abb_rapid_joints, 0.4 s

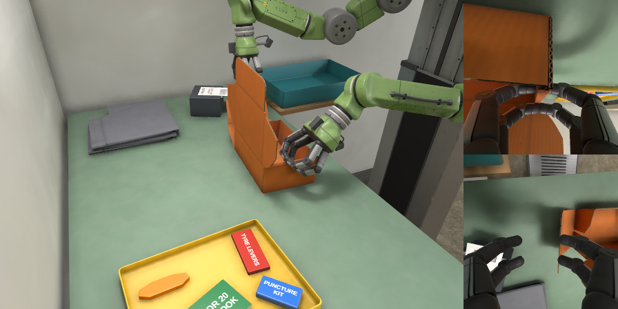R joints 15 -27 72 66 126 153 15, 430 -252 143, -1 17 -99, 1 99 17, 54, tips 19 -35 135, 18 35 135, -18 35 135, -18 -35 134. L joints -22 -31 16 112 141 65 105, 460 122 68, 72 2 -69, -7 100 -4, 5, tips 18 8 129, 18 -13 128, -18 -7 130, -18 3 130. Torso joints 768. Base. Camera 806 719 540, -26 -80 -54, -95 32 0
T_ROB_R: MoveAbsJ [15.3,-26.7,72.2,66.2,125.9,152.9,14.9], vmax, fine, tool0;
T_ROB_R: g_MoveTo 53.8;
T_ROB_R: Set_thumb [18.6,-34.8,134.9];
T_ROB_R: Set_index [18.4,35.1,134.8];
T_ROB_R: Set_middle [-18.4,34.9,134.7];
T_ROB_R: Set_ring [-18.4,-35.2,134.2];
T_ROB_L: MoveAbsJ [-22.4,-30.6,15.8,112.3,141.1,65.2,105.3], vmax, fine, tool0;
T_ROB_L: g_MoveTo 5.3;
T_ROB_L: Set_thumb [18.1,8.2,129.3];
T_ROB_L: Set_index [18.4,-13.1,128.2];
T_ROB_L: Set_middle [-18.4,-7.1,130.1];
T_ROB_L: Set_ring [-18.4,2.9,129.8];
Set_torso [767.6];
Set_base [0.0,0.0,0.0];

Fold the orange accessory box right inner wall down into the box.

T_ROB_R: MoveAbsJ [25.3,-12.1,55.0,57.9,146.9,142.9,15.2], vmax, fine, tool0;
T_ROB_R: g_MoveTo 54.2;
T_ROB_R: Set_thumb [18.6,-35.3,134.1];
T_ROB_R: Set_index [18.4,35.0,134.8];
T_ROB_R: Set_middle [-18.4,35.2,134.7];
T_ROB_R: Set_ring [-18.4,-34.9,133.7];
T_ROB_L: MoveAbsJ [-22.4,-31.0,16.7,111.2,141.1,65.3,105.6], vmax, fine, tool0;
T_ROB_L: g_MoveTo 0.0;
T_ROB_L: Set_thumb [18.3,-2.4,122.1];
T_ROB_L: Set_index [18.4,0.7,119.9];
T_ROB_L: Set_middle [-18.4,14.8,115.9];
T_ROB_L: Set_ring [-18.4,-17.0,116.0];
Set_torso [766.7];
